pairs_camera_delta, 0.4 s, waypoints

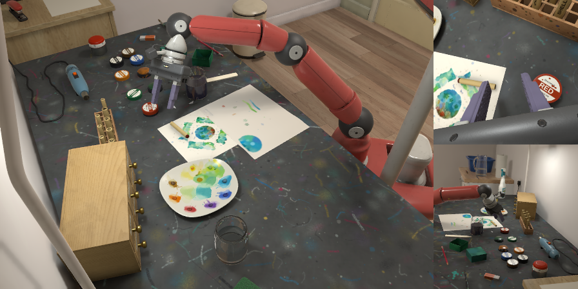R -161 -126 1086, -25 94 21, -88 -31 36, 47. Camera 1503, -3 -71 -71

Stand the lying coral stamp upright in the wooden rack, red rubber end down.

position x=+29 y=+38 z=-8 rotation rx=-0.7 ry=-15.2 rz=-14.9
